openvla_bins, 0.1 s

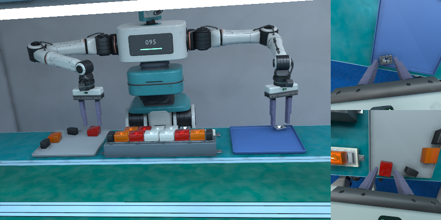R -331 59 1717, 7 94 33, -98 1 20, 56. L 493 50 1619, 7 94 33, -97 15 -20, 56. Base. Camera 659, -7 -94 -33

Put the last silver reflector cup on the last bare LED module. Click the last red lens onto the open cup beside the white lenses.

128 131 129 128 128 128 112 128 132 129 128 128 128 111 128 128 128
